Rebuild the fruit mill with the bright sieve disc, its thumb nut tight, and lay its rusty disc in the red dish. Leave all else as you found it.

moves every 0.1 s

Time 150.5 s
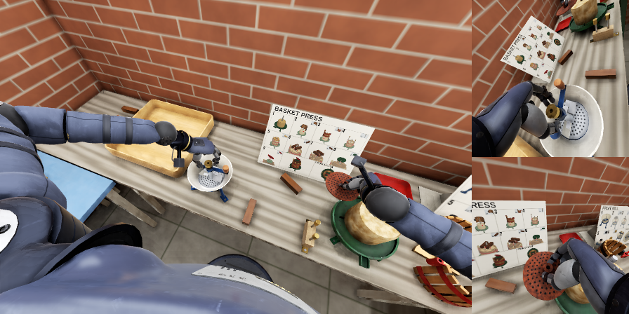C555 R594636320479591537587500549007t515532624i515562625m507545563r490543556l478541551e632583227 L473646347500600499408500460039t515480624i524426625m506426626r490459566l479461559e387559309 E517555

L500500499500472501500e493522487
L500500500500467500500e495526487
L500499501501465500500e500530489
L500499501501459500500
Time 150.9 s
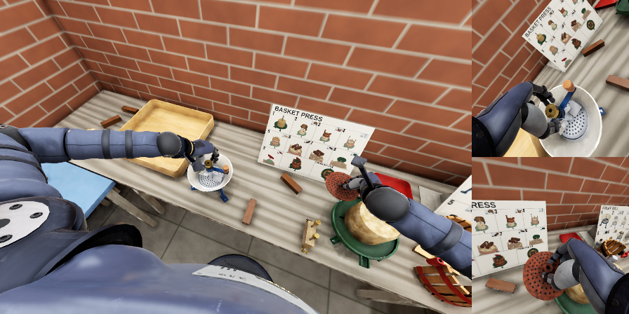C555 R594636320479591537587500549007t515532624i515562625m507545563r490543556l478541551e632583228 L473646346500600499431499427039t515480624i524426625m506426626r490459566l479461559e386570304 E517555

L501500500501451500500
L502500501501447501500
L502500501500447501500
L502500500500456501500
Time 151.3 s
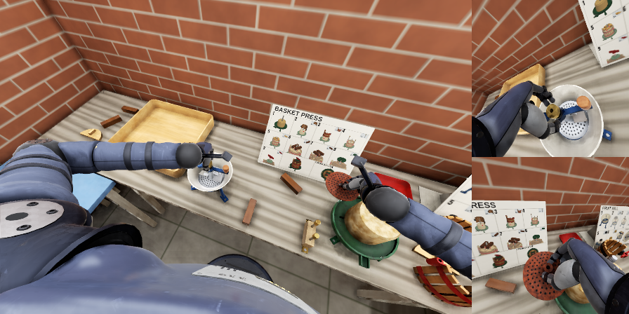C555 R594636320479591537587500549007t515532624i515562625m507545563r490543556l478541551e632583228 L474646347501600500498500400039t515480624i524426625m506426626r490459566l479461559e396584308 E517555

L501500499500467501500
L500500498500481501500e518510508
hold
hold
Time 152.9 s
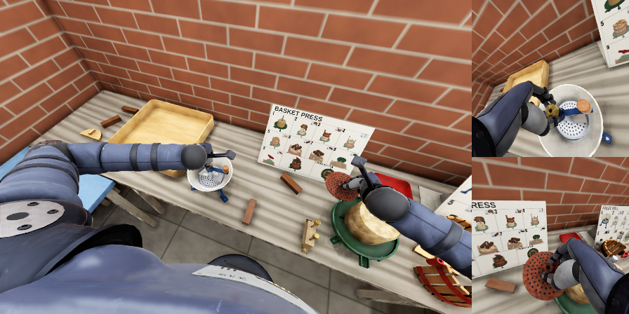C555 R594636320479591537587500549007t516532624i515562625m507545563r490543556l478541551e632583227 L474646347500600500498500400023t516471624i524434625m506433625r491459560l479460554e395583307 E517555

L498500499500552499500t502465484i497519493m499520491r499499497l500500498e471466486
L498500499499550499500t502464483i497520492m500521490l500500498
L498500500499543499500i497520493e489472499
L499500500500536499500r500499499l500499499e496473506
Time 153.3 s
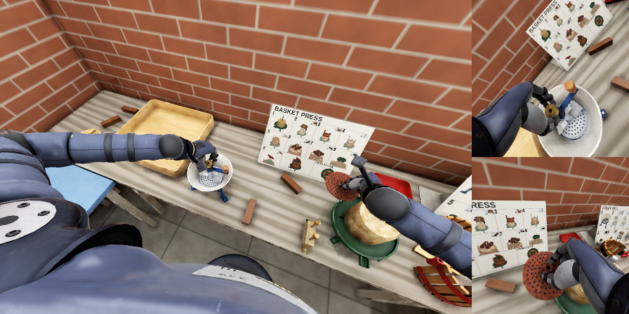C555 R594636320479591537587500549007t516532624i515562625m507545563r490543556l478541551e632583227 L474646346499600499432499427022t516471624i524435625m504433625r490459557l479459552e386570304 E517555

L499500500500532499500e502474511
L499500501500530500500
L499500501500527500500
L499500502500526500500
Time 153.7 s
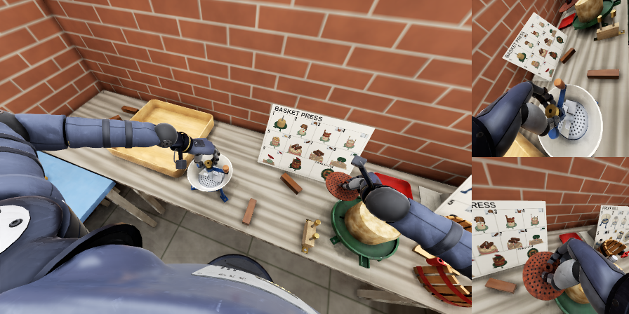C555 R594636320479591537587500549007t516532624i515562625m507545563r490543556l478541551e632583228 L473646347499600500407500464022t517471624i524435625m504433625r490458556l478458552e387562308 E517555

L499500502499526500500e508495510
L499500502499528500500
L500500502500534500500t500464483m501520491r500499499l500500499
L500500502500539500500e518509515
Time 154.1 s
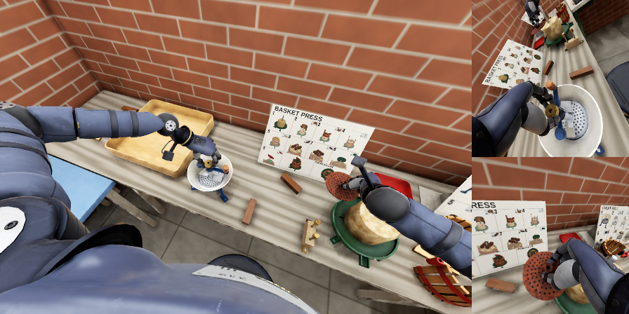C555 R594636320479591537587500549007t516532624i515562625m507545563r490543556l478541551e632583228 L473646347499600500400499508022t517471624i524435625m504434625r490458556l478458551e391562313 E517555

L501500502499544500500
L501500502499549500500e533508525
L502500502500552500500
L502500502500553500500
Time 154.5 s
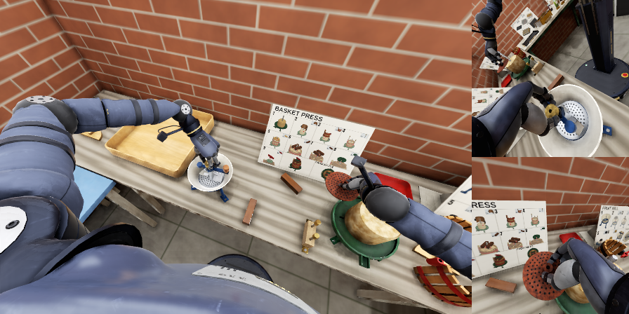C555 R594636320479591537587500549007t516532624i515562625m507545563r490543556l478541551e632583228 L473646347500600500430500571022t516471624i524435625m504433625r490457556l478458551e404565322 E517555

L503500501500554500500e543503523
L503500501500554501500
L504500501500554501500e541498517
L504500500500553501500e539496515
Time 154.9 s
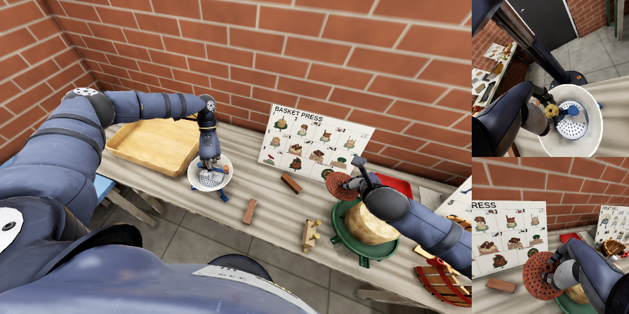C555 R594636320479591537587500549007t516532624i515562625m507545563r490543556l478541551e632583227 L473647348501600501502499600022t516471624i524435625m504433625r490457556l478458551e421566330 E517555

L504499499500553501500t499464483e533496511
L504499499500553501500e527495508
L503500498500546501500e520494506
L503499498500535501500
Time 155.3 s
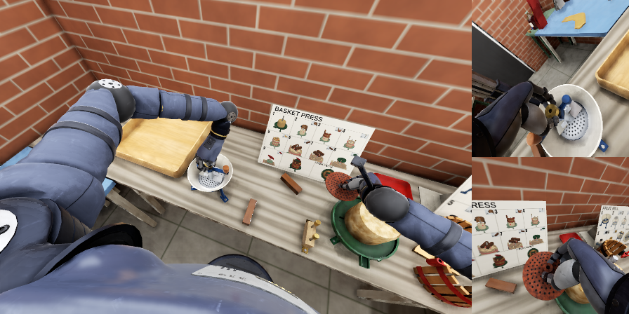C555 R594636320479591536587500549007t516532624i515562625m507545563r490543556l478541551e632583227 L474647348500600500570500571022t515471624i524435625m504433625r490457556l478458551e431564334 E517555

L503499498500521501500
hold
L502499498500502500500
hold
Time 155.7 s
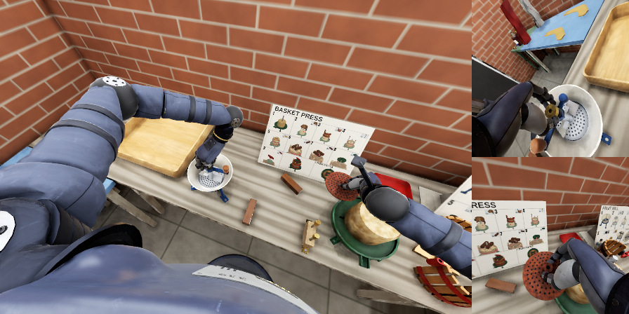C555 R594636320479591536587500549007t516532624i515562625m507545563r490543556l478541551e632583227 L474647348500600500582500557022t515471623i524435625m504433625r490457556l478458551e433563334 E517555

Lt500468486i497518494m501519492
Lt499485495i499508498m501509497
L502498497t500501500i500499500m499500500
Lt500501500i500498500m499499500
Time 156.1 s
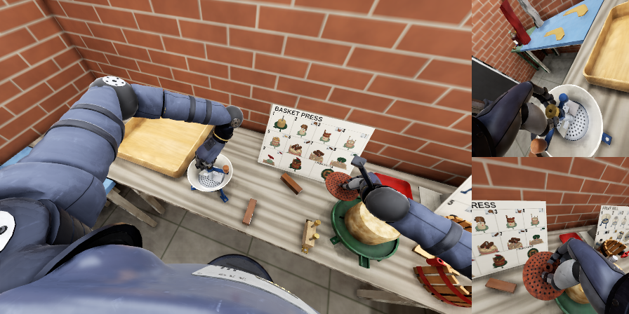C555 R594636320479591537587500549007t516532624i515562625m507545563r490543556l478541551e632583227 L474647348500600500582500557025t515473624i524434625m505432626r490457556l478458551e433563334 E517555

Lt500502500i499497500m499497500
L502499499501489500500t500503500i499497500m500496500
L501499499501473500500t500507500i500495500m501494500r500501502l500501501
L499500500500460500500i500495500m501497500r500502506l501502505e487505496
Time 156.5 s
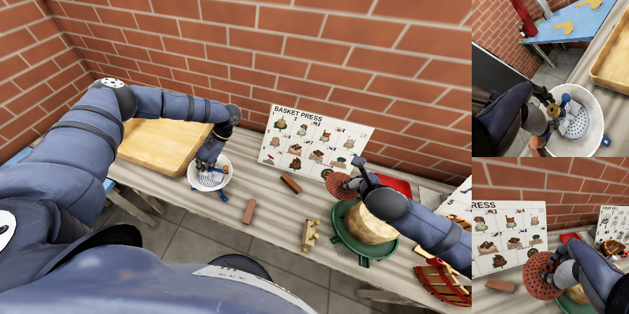C555 R594636320479591537587500549007t516532624i515562625m507545563r490543556l478541551e632583228 L474646347500600501570499571034t515477624i524428626m505427626r490457556l478459551e431564334 E517555

L498500501500452500500t500503501m501500500r500501505l501501504
L498500501500448500500i499500500m501501500r500501503l501501506
L498500500500447500500i500501500r500500502e470503490
L499500499500447499500r500500502l500501504
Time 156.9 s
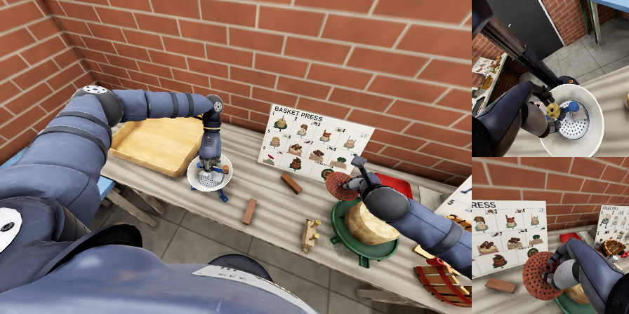C555 R594636320479591537587500549007t516532624i515562625m507545563r490543556l478541551e632583227 L474646347499600500501500600039t515480625i523426626m506427626r490459562l479461557e421566330 E517555

L499500500500447499500i500501500r500500502l500500502
L498500499500447500500r500500502e459499480
L498500499500447500500r500500502
L499499499501447499500
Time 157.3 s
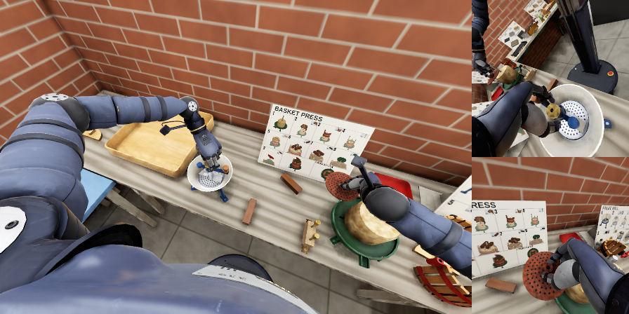C555 R594636320479591537587500549007t516532624i515562625m507545563r490543556l478541551e632583227 L473646348499600500429499570038t515480625i523427626m506427626r490459564l479461559e404566322 E517555

L499499498501448499500r500501501e462490474
L500499498501454499500r500501501
L500500498500461500500e480486485
Rt500511497 L500500499500465500500
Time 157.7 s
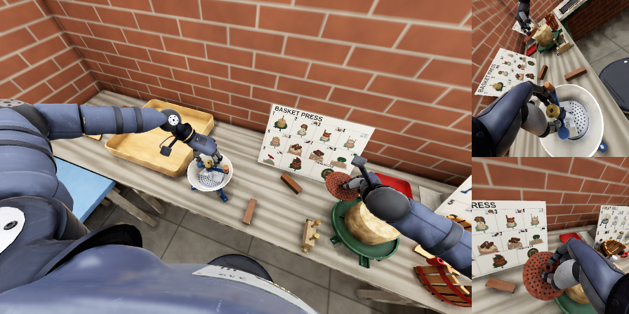C555 R594636320479591537587500549007t516532624i515562625m507545563r490543556l478541551e632583228 L473646347499600499400499507038t515480625i523427626m506427626r490460566l479461560e392561314 E517555

L500500499501469500500
L500500498501473499500
L501499498500476499500
L501499498500476500500e493511490
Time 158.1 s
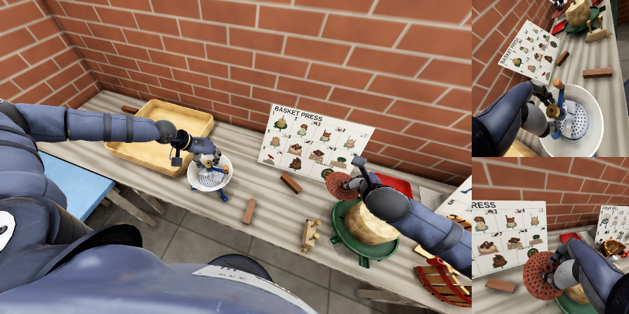C555 R594636320479591537587500549007t515532624i515562625m507545563r490543556l478541551e632583228 L473646347500600500406500466038t515480625i523427626m506427626r490460566l479461560e388558310 E517555

L501500499500475500500e491520486
L499501500500471500500e493524486
L500500500500466500500e496528487
L500499500501463500500e502529491
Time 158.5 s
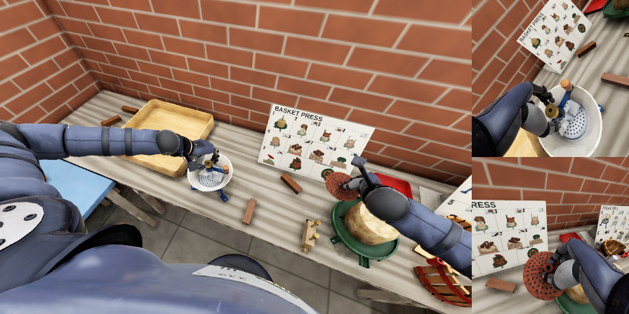C555 R594636320479591537587500549007t515532624i515562625m507545563r490543556l478541551e632583227 L473646346500600499429499429038t515480625i523427626m506427626r490460566l479461560e386568304 E517555

L501499501501456500500
L501500501501450501500
L502500501501447501500
L502500500500449500500
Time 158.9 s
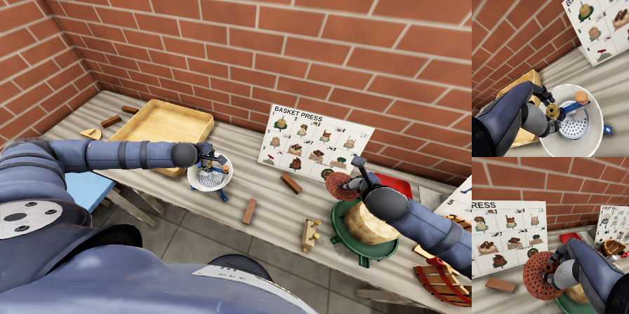C555 R594636320479591537587500549007t515532624i515562625m507545563r490543556l478541551e632583228 L474646347501600500494500400038t515480625i523427626m506427626r490460566l479461560e393582307 E517555

Rt502511497 L501500500500459501500
L500501499500471502500
L500501498500485501500
hold
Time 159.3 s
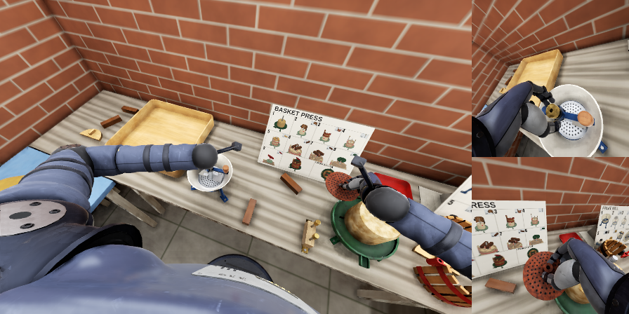C555 R594636320479591537587500549007t515532624i515562625m507545563r490543556l478541551e632583227 L474646347501600501538500408038t515480625i523427626m506427626r490460566l479461560e403591310 E517555

L500500500
hold
Lt500494500i500505500m500506500
Lt500491500i500509500m500509500
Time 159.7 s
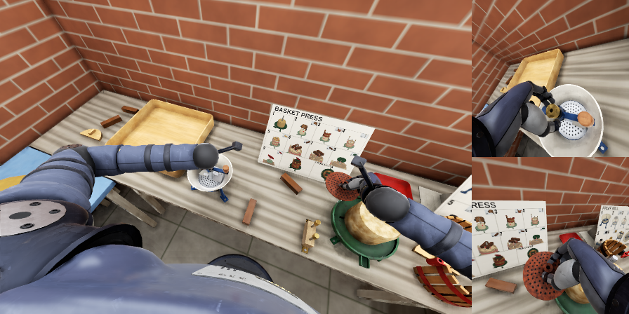C555 R594636320479591537587500549007t515532624i515562625m507545563r490543556l478541551e632583227 L474646347500600500538500408032t515477625i523430626m506430626r490460566l479461560e403591310 E517555

L500501500t501487497i500506499m500506498r500500499l500500499
Lt502475492i499511497m500511495r500500497l500500497
L500501499499500500500t504464484i498517494m499517492l501500497
Lt504463483i498519493m499519492r500500497
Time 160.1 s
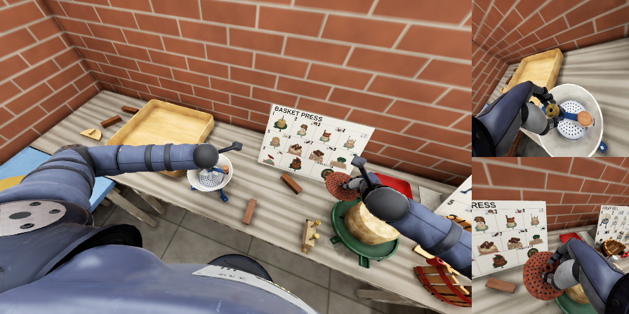C555 R594636320479591537587500549007t515532624i515562625m507545563r490543556l478541551e632583228 L474647347500600500538500408023t515470624i524433625m505432625r490460563l479461557e404591310 E517555

Lt504463483i497521493m500520492r500500497l501499498
Ll501500498
L500500500500503500500t504463482r500500497l500500498
L500500499500517500500i497520493l500500498e486487498
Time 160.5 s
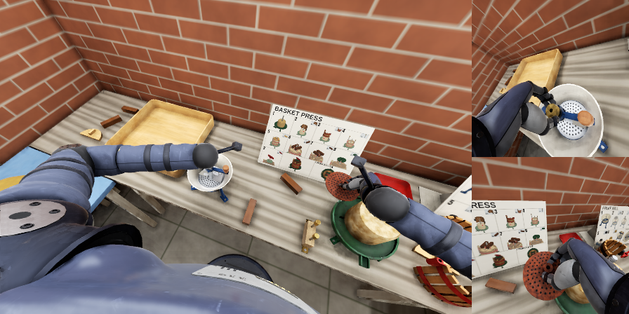C555 R594636320479591537587500549007t515532624i515562625m507545563r490543556l478541551e632583227 L474647347500600500534500406023t515470624i524434625m507432625r491460560l479460554e403591310 E517555

L500500499500532500500r500499497l500500498
L500501500500544500500
L499501500500550499500t505463482l500499498
L499501500499551499500t506462482r499499499
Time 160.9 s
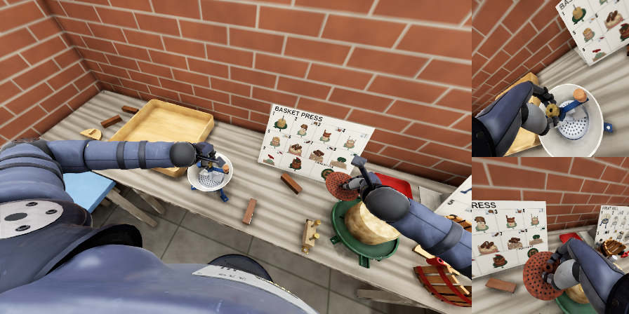C555 R594636320479591537587500549007t515532624i515562625m507545563r490543556l478541551e632583228 L474647347500600500467500405023t515470624i525434625m507432625r491459557l479460552e391579305 E517555

L500501500499550500500e481467494
L500501500499543499500
L500501500499535499500r500499499l500499499e497476506
L500501499500531499500e503475512
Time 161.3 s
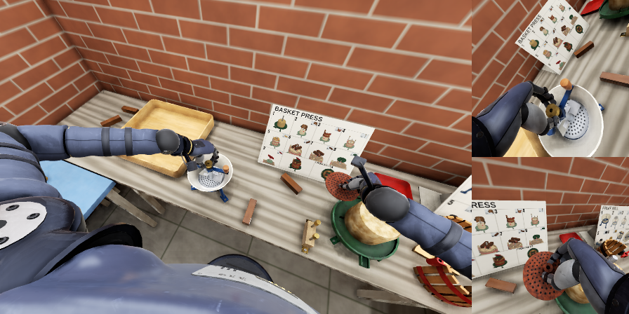C555 R594636320479591537587500549007t515532624i515562625m507545563r490543556l478541551e632583228 L473647347499600500419499442023t515471624i525434625m507433625r490458556l478459551e386567305 E517555

L500501500500529499500
L500501500500528500500
L500501500500527500500
L500501500499526500500e509498510
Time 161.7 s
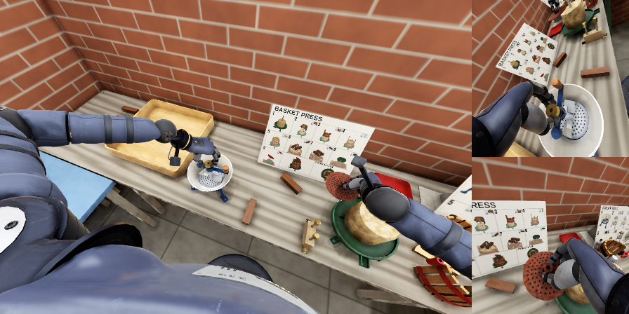C555 R594636320479591537587500549007t515532624i515562625m507545563r490543556l478541551e632583228 L473647347500600500402500479023t516471624i525434625m507433625r490458556l478458551e388561309 E517555

L501501500499529501500
L501501500500535501500
L501500500500539500500e518509515
L501501500499544500500
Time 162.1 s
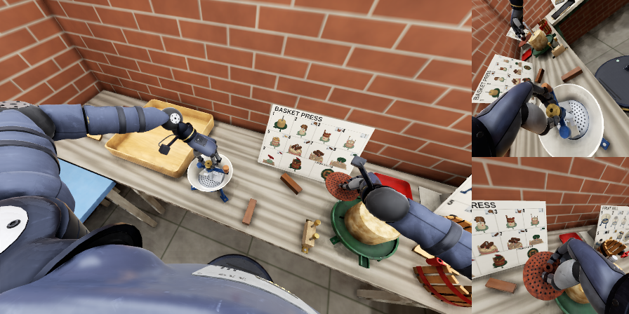C555 R594636320479591537587500549007t515532624i515562625m507545563r490543556l478541551e632583228 L473647347499600500403499524023t517471624i525434625m507433625r490458556l478458551e394563315 E517555

L501501500499550500500e534509525
L501501500500553500500
L501501500500554500500e542506525
L501500500500554501500
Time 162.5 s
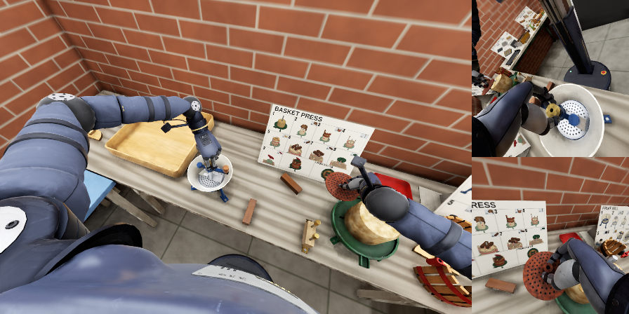C555 R594636320479591537587500549007t515532624i515562625m507545563r490543556l478541551e632583227 L473647348501600500447500585023t517471624i525434625m507433625r490458556l478458551e409567325 E517555

L501501500500554501500e541500519
L501501500500554501500
L501500500500553501500e537496514
L501500500500553501500
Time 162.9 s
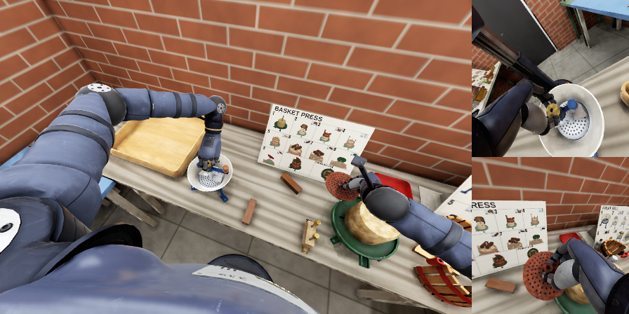C555 R594636320479591537587500549007t515532624i515562625m507545563r490543556l478541551e632583228 L474647348501600500524500597023t518471624i525434625m507433625r490458556l478458551e425566332 E517555

L501501499501553501500
L501500500501545501500e517493505
L501500500500533501500
L501500500500519501500
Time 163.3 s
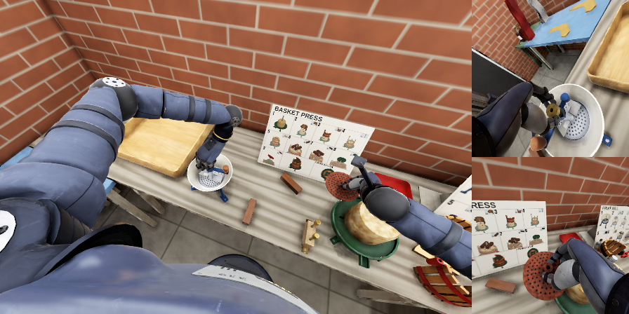C555 R594636320479591537587500549007t515532624i515562625m507545563r490543556l478541551e632583228 L474647347500600500580500560023t518471624i525434625m507433625r490458556l478458551e432563334 E517555

L501500500501508500500
hold
hold
Rt503512497i502489497 Lt501476491i497513496m499512496r500499500
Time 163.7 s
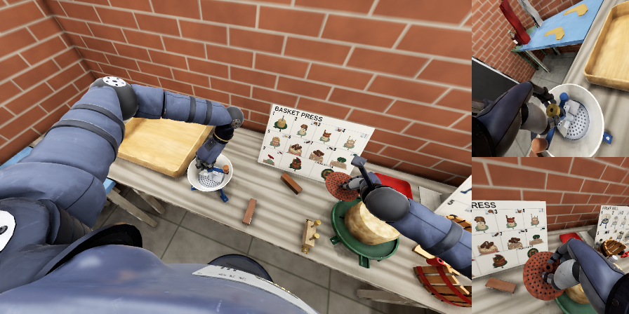C555 R594636320479591537587500549007t515532624i515562625m507545563r490543556l478541551e632583228 L474647347500600500582500557023t518471624i525434625m507433625r490458556l478458551e433563335 E517555

L500499500t500496499i499502499m500502499r500499500
Lt500501500i500499500m500499500r500501500
L500499500500497500500t500502500i500498500m500498500r500501500
L500499501500484500500t500503500i500497500m500497500
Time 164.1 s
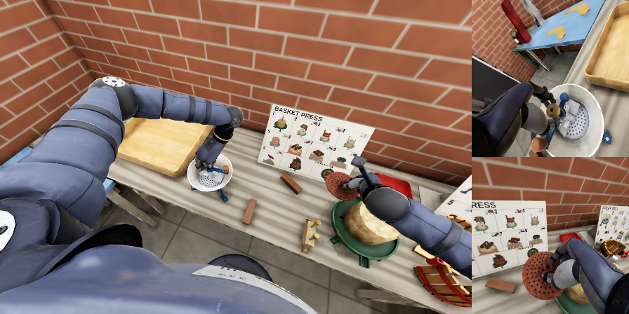C555 R594636320479591537587500549007t517532625i516563625m507545563r490543556l478541551e632583228 L474646347500600500580500561028t518473624i525430625m507430626r490458556l478458551e432563334 E517555

Rt500511497 L500500501500469500500t500507500i500495500m500495500r500500501l500501501
L499500500500458500500t499507500i499494500m500494500r500501504l500501503e487506496
L498500500500451500500t498505500i499496500m500497500l501502506
L498500500500448500500i499500500m500501500r500501507e474504492
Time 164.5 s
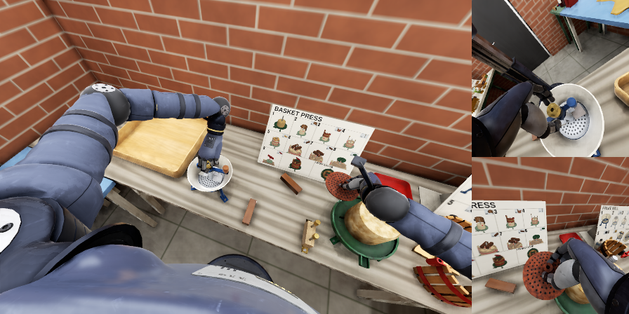C555 R594636320479591537587500549007t516532625i516563625m507545563r490543556l478541551e632583227 L474647347499600500525500597041t516480624i524424625m507425626r490459560l479460555e427566332 E517555

L498500500500447500500t498500500l500500502
L499500500500447500500i500502500r500500504l500500502
L499500499500447499500e459499482
L498500499501447499500r500500502
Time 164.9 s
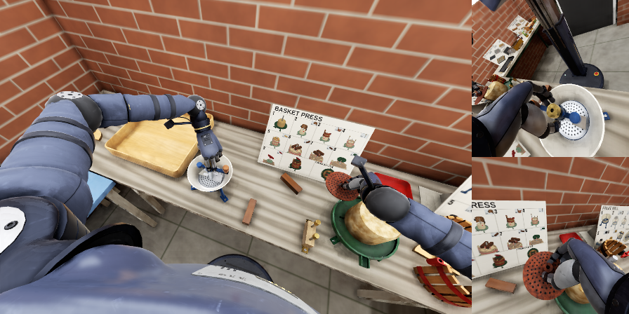C555 R594636320479591537587500549007t516532625i516563625m507545563r490543556l478541551e632583227 L474646348499600500448500585039t515480624i524426625m507427626r490460565l478461558e412566326 E517555

L498499499501447500500l500500502
L499499498500447499500e460493474
L499500498500449499500
L500500499501456499500
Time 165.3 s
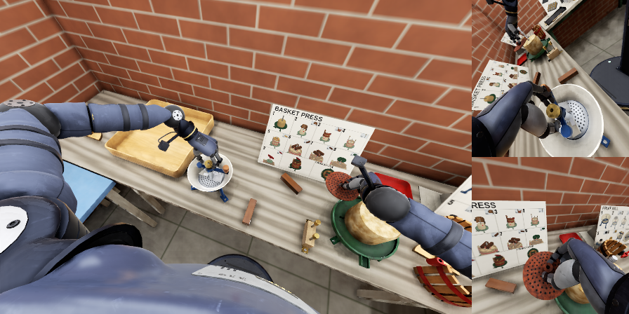C555 R594636320479591537587500549007t516532625i516563625m507545563r490543556l478541551e632583228 L473647348499600499403499524038t515480624i524427625m507427626r490460566l478461559e396564316 E517555

L500500498501463500500e482487486
L500500498501466500500
L500499499501470499500
L500499499500474499500
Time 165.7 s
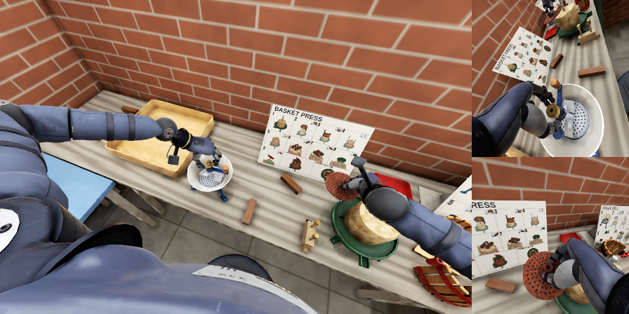C555 R594636320479591537587500549007t516532625i516563625m507545563r490543556l478541551e632583227 L473647347500600500403500476038t515480624i524427625m507427626r490460566l478461559e389559311 E517555

L501500498500476500500
L501500498500476500500e493512490
L501500499500474500500e492520487
L500500500500469500500e494526486
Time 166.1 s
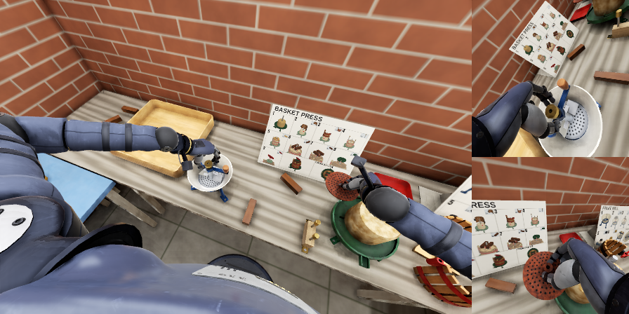C555 R594636320479591537587500549007t516532625i516563625m507545563r490543556l478541551e632583227 L473647346499600499416499446038t515480624i524427625m507427626r490460566l478461559e386563307 E517555

L500500500500466500500e496530486
L500500500501461500500
L501500501501454500500
L501499501501448500500
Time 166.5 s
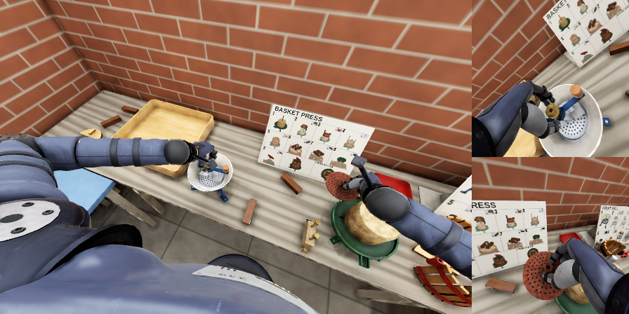C555 R594636320479591537587500549007t516532625i516563625m507545563r490543556l478541551e632583228 L474647347501600499470500405038t515480624i524427625m507427626r490460566l478461559e388575304 E517555

L501500501500446501500
L502500500500452501500
L501500499500463501500
L500500499500476501500
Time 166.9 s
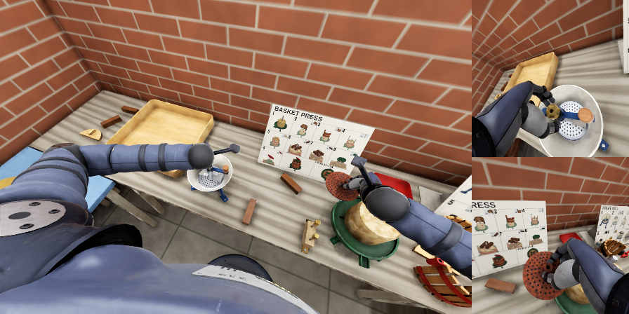C555 R594636320479591537587500549007t516532625i516563625m507545563r490543556l478541551e632583227 L474646347501600500533500406038t515480624i524427625m507427626r490460566l478461559e400589309 E517555

Rt502511497 L500501499500489501500
hold
L500500500499500501500
hold
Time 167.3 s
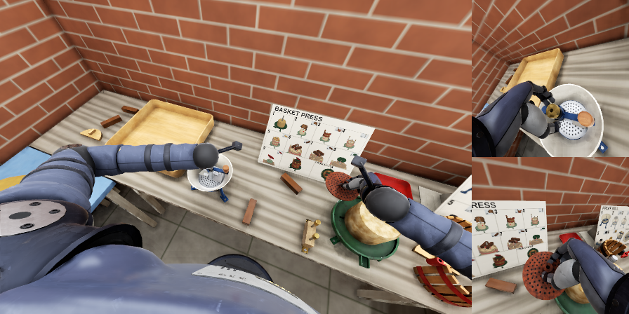C555 R594636320479591537587500549007t516532625i516563625m507545563r490543556l478541551e632583228 L474646347500600500539500408038t515480624i524427625m507427626r490460566l478461559e404591310 E517555

hold
L500501499t500493500i500508500m500508500
L500502499t500488500i500512500m500512500
Lt500494500i500505500m500502500
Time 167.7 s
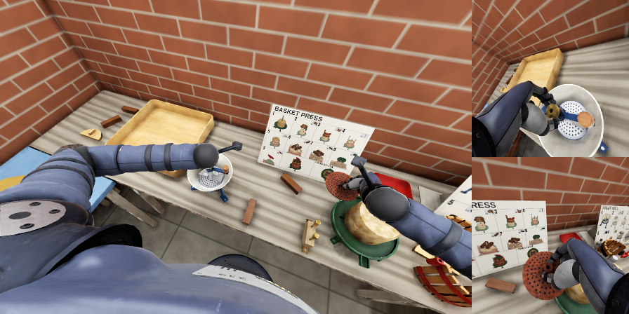C555 R594636320479591537587500549007t516532625i516563625m507545563r490543556l478541551e632583227 L474647347500600500539500408027t515474625i525433626m507432627r490460566l478461559e404591310 E517555

Lt501494498i499502498m499503497r500500499l501500499
L501501499500500500500t502478492i498509496m499510494r500500497l501500498
Lt504466485i497517494m499518492l501500497
Lt504466484i497518494m499518492r500500497
